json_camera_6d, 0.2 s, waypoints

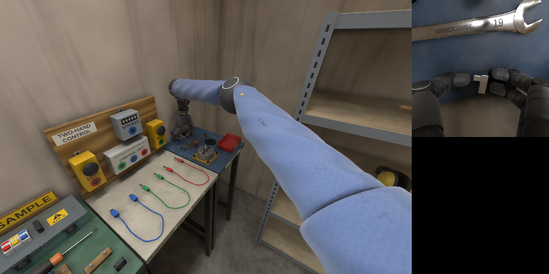R -150 5 1084, -8 82 57, -78 30 -55, 38, tips 0 -31 159, 15 30 160, -15 29 160. Base. Head -13 31. Camera 582, 0 -85 -53
{"arm": {"position": [-0.150, 0.005, 1.084], "rotation": [0.621, 0.488, -0.613, -0.780, 0.305, -0.547], "gripper": 0.038, "thumb": [0.000, -0.031, 0.159], "index": [0.015, 0.030, 0.160], "middle": [-0.015, 0.029, 0.160]}, "base": [0.000, 0.000, 0.000], "head": [-0.235, 0.548]}

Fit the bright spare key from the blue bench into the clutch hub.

{"arm": {"position": [-0.149, 0.006, 1.084], "rotation": [0.621, 0.488, -0.614, -0.780, 0.305, -0.547], "gripper": 0.038, "thumb": [0.000, -0.031, 0.159], "index": [0.015, 0.029, 0.160], "middle": [-0.015, 0.029, 0.160]}, "base": [0.000, 0.000, 0.000], "head": [-0.233, 0.545]}
